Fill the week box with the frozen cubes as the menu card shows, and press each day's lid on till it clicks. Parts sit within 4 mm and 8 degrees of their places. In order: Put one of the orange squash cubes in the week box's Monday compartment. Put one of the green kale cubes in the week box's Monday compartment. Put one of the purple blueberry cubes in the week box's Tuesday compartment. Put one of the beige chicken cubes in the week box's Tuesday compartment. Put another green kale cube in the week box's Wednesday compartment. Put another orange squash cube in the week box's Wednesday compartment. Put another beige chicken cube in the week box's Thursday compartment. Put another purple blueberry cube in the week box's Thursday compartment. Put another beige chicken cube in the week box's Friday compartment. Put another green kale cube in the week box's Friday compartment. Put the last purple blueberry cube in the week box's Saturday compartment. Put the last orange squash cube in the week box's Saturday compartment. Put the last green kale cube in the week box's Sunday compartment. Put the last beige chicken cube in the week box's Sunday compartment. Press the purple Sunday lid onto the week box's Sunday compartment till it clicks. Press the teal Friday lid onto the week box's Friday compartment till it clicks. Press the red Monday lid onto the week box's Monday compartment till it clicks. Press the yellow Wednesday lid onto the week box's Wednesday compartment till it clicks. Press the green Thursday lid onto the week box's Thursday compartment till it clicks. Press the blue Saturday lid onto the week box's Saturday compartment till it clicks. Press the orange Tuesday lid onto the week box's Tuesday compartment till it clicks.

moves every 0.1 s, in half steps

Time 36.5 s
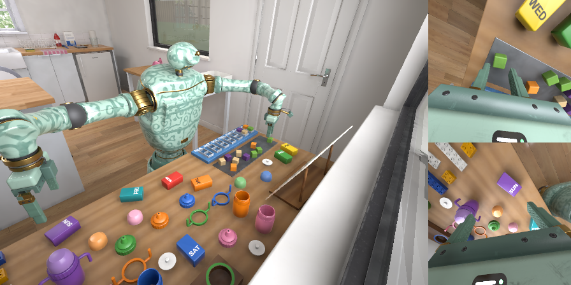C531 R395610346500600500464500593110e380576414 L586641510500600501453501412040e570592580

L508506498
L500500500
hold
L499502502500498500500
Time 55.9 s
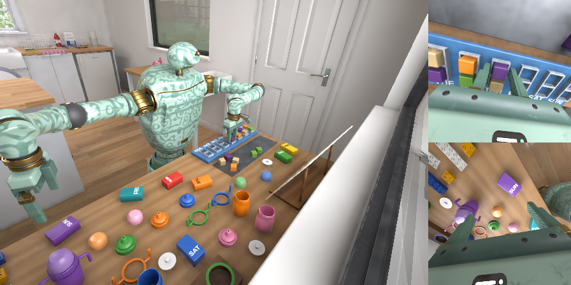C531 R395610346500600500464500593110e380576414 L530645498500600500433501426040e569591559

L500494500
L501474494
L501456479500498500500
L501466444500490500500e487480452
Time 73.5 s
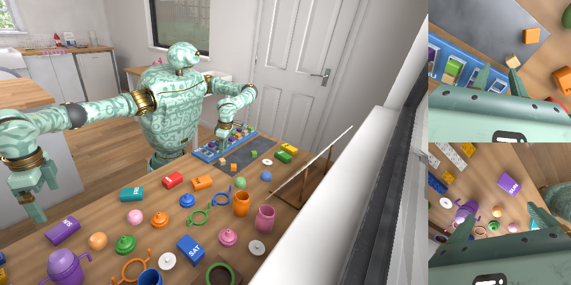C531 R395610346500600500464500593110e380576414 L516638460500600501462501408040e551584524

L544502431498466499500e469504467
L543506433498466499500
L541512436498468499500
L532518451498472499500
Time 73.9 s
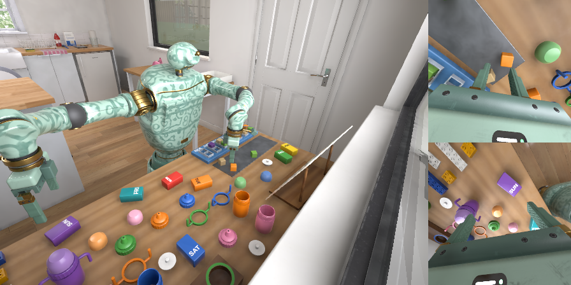C531 R395610346500600500464500593110e380576414 L527640444499600501488501401040e543585516

L519520469498476499500
L508514486499486497500
hold
hold
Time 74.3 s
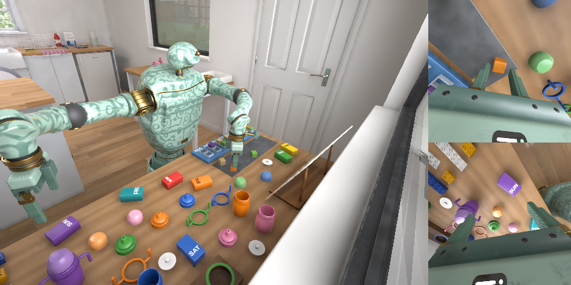C531 R395610346500600500464500593110e380576414 L528642441500600501497501400040e539587513

hold
L501512503
L501524503
L501528503
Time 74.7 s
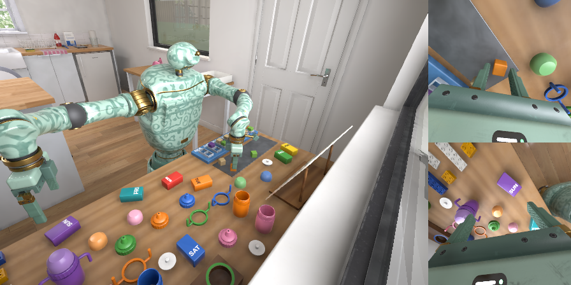C531 R395610346500600500464500593110e380576414 L528646442501600501497501400040e540588513

L499526502
L499516502
hold
hold
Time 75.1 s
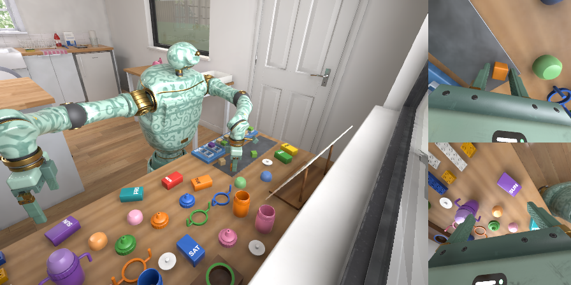C531 R395610346500600500464500593110e380576414 L528649442501600501497501400040e540590513

L499498502500500500482
hold
hold
hold
L500494500500500500493
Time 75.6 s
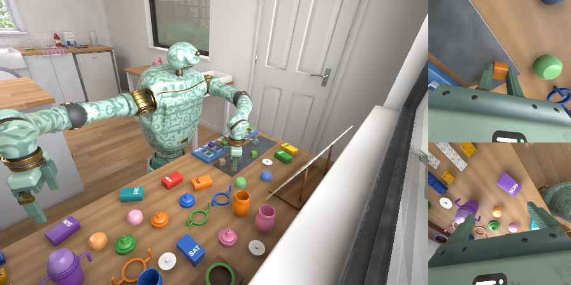C531 R395610346500600500464500593110e380576414 L528648442501600501497501400027e540590513

L500476500500500500504
L498456503
L491444515499508502500
L483444532499518502500
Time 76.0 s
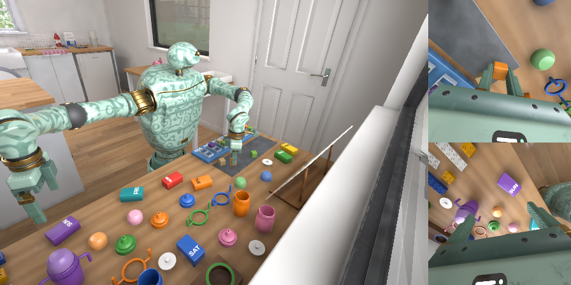C531 R395610346500600500464500593110e380576414 L528641443500600500494500400027e541586514

L476458548500526500500
L468476560501532498500
L462490566502536501500
L461496568502536501500
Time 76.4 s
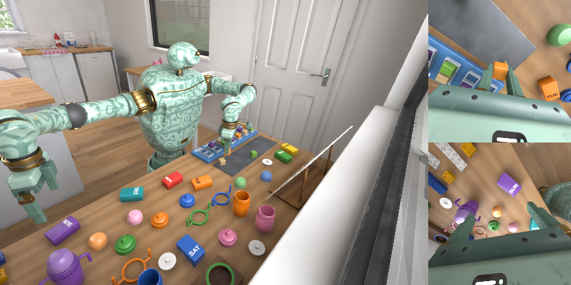C531 R395610346500600500464500593110e380576414 L521635454501600500472500404027e549582522

L462498566502536501500
L462498566502536501500
L464500567502536501500e522508525
L467502562502534501500e519508523
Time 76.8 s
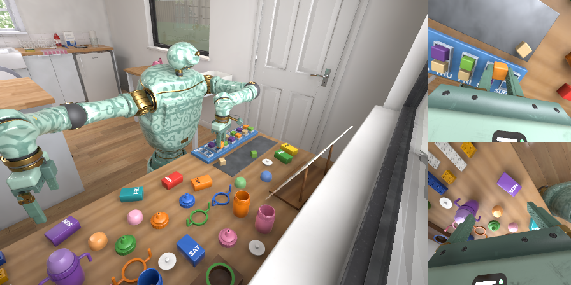C531 R395610346500600500464500593110e380576414 L513634468501600499448500415027e554582528

L474506547502530501500e511512513
L481508531502526501500
L491506515
L497502505500504500500
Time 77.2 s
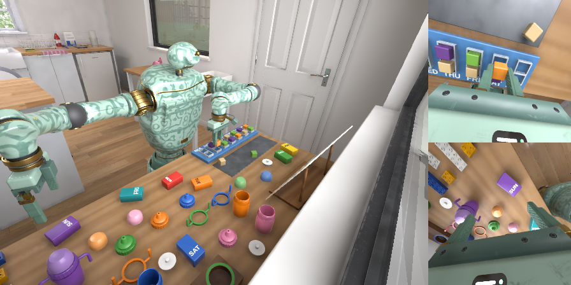C531 R395610346500600500464500593110e380576414 L509636475500600500434500425027e556584530

hold
hold
L499516502
L499534502500502500500
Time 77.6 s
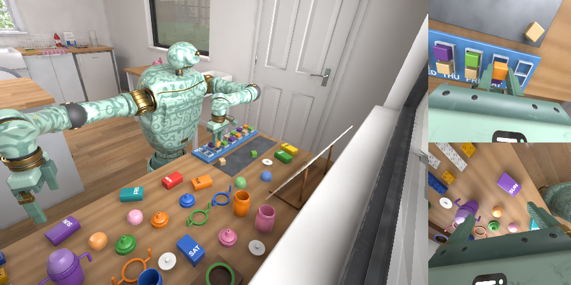C531 R395610346500600500464500593110e380576414 L509638475500600500433500426027e556585530

L500540500
L500534500500500500513
L499520502
hold
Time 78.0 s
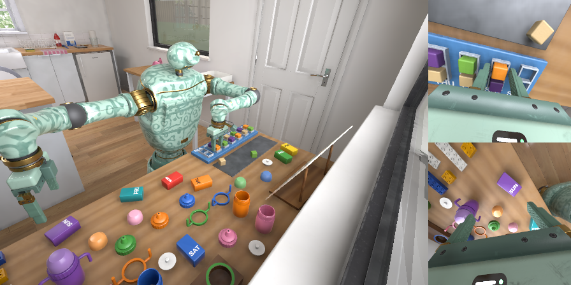C531 R395610346500600500464500593110e380576414 L509644475500600500433500426040e556590530

hold
L502496501
L504476500
L514458499498504499500e504476505
L545464495500516500500e514492520
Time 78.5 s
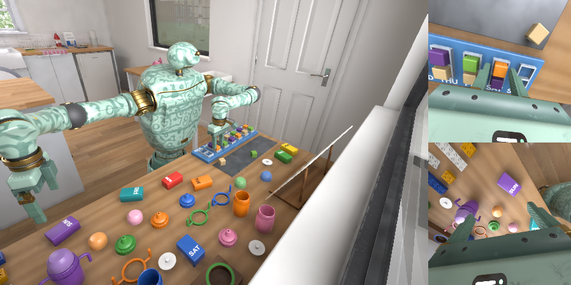C531 R395610346500600500464500593110e380576414 L510640475500600500432500427040e557588531

L580482492500528500500e521512531
L597496491500534500500e522524534
L599500490501536498500e518526532
L598498489501536498500e514526527
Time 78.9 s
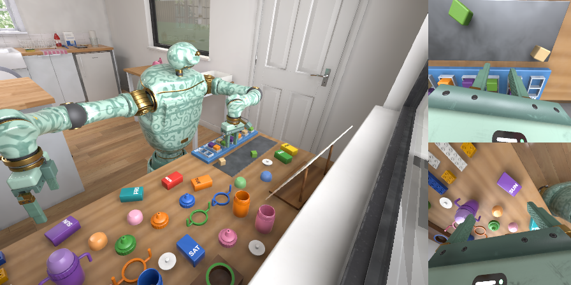C531 R395610346500600500464500593110e380576414 L529638473500600500417500445040e561592538

L598500489498536499500
L599504490498536499500
L594510491499536497500
L572518492499534497500
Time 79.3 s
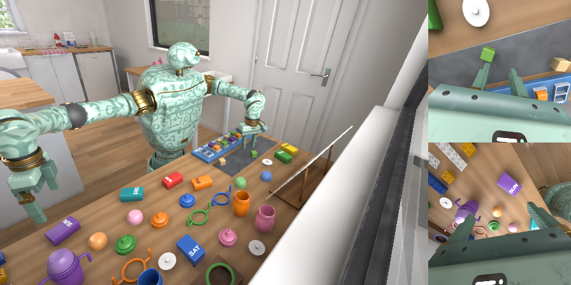C531 R395610346500600500464500593110e380576414 L550639471500600500405500469040e563597542

L548524494501528498500
L523516497500516500500
hold
hold
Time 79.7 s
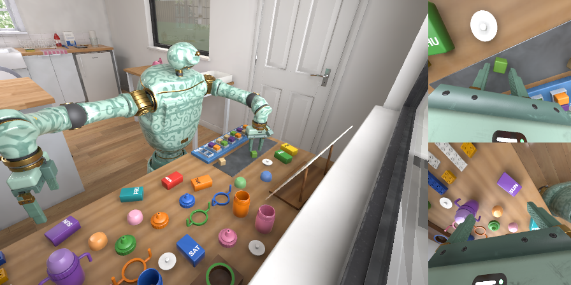C531 R395610346500600500464500593110e380576414 L557642471500600500402500482040e562601542

hold
L498512499
L497524498
L497528498
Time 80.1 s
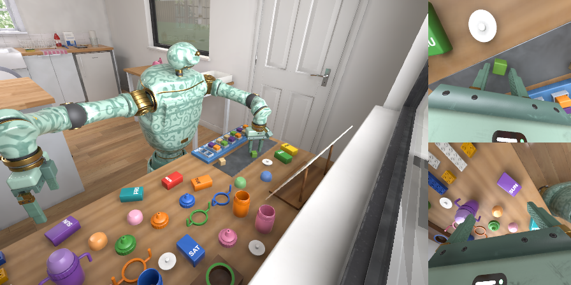C531 R395610346500600500464500593110e380576414 L557645470500600500402500482040e562602542

L500526500
L499516502
hold
L499498502
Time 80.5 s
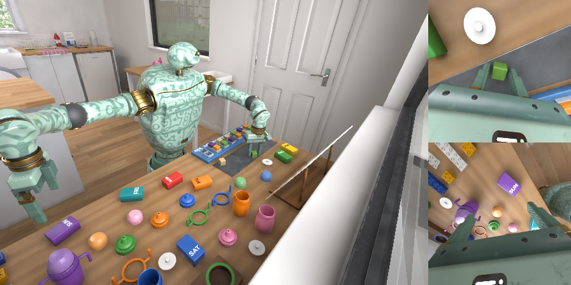C531 R395610346500600500464500593110e380576414 L557649470500600500402500482040e561605542

L499498502498502499482
hold
L500500500500500500500
hold
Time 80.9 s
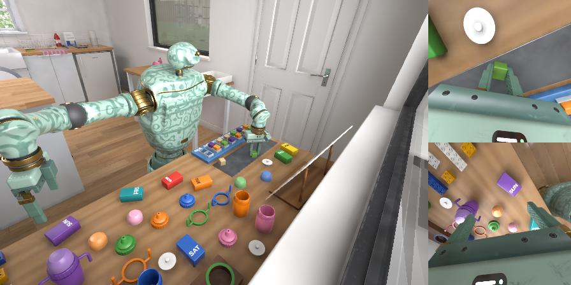C531 R395610346500600500464500593110e380576414 L557648470500600500402500483027e561605542

L500494500500500500493
L499470502500500500504
L493446503500498500500e503468495
L464436502500490500500
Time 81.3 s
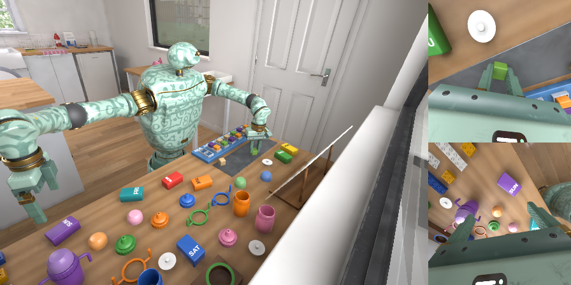C531 R395610346500600500464500593110e380576414 L556643470500600500402500482027e562601542

L427444500500480500500
L403464502502474501500
L391484502502470501500
L387496502500468500500
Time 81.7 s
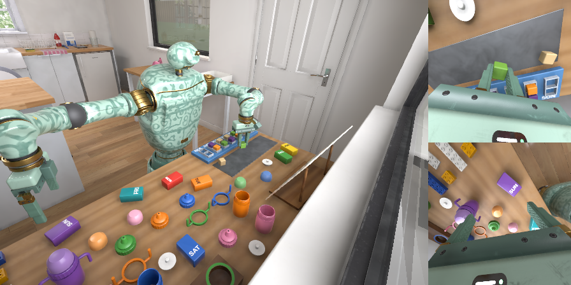C531 R395610346500600500464500593110e380576414 L537635470501600500406501465027e561592538

L387498502500468500500e478478463
L387498502501468503500e472480457
L385500501501466503500e467476454
L385500501499466502500e460472450
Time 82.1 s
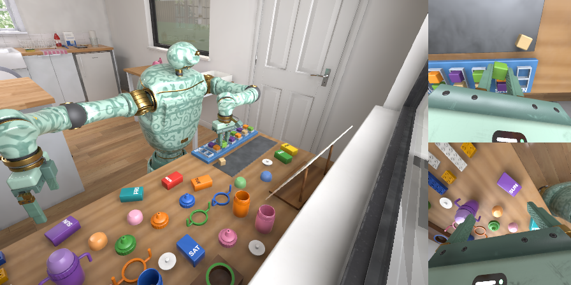C531 R395610346500600500464500593110e380576414 L513635470501600500418501443027e555586529

L389500503500468500500e456474450
L407504503499472502500
L431508503499478502500
L462506501499488502500
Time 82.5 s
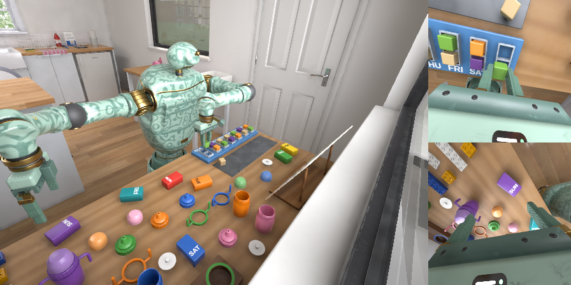C531 R395610346500600500464500593110e380576414 L493636470501600500432501427027e546582519

hold
hold
L502498501500500500500
L499500502
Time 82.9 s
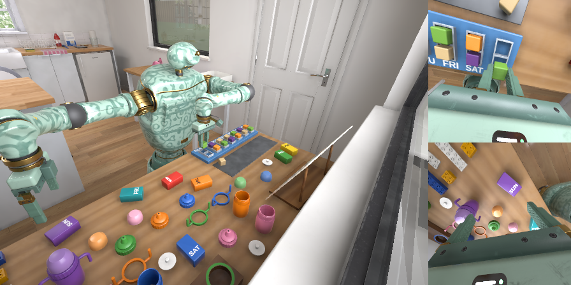C531 R395610346500600500464500593110e380576414 L492636470500600500433500426027e546582519

L499516502
L502534501
L502538501
L502534501500500500513
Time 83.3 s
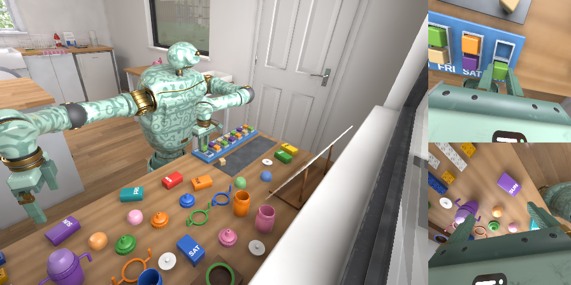C531 R395610346500600500464500593110e380576414 L492641470500600500433500426027e546585518

L499520502
hold
hold
L500494500
